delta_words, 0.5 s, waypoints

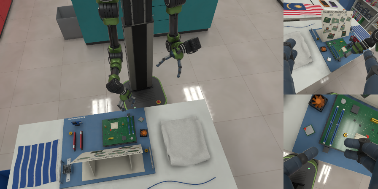R -132 1327 776, 11 91 -40, -82 -14 -55, 45, tips 0 -31 131, 12 31 133, -12 31 133. L 144 1047 893, -47 45 -75, -88 -23 41, 126, tips 0 75 145, 12 -74 147, -12 -74 147. Base. Camera 2247, -2 83 56, 100 3 0

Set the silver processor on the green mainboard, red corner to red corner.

R right 88 down 113 near 11 tipaway 18 ccw 17 tipleft 9 open 2t500498499i500500498m500500498 L right 0
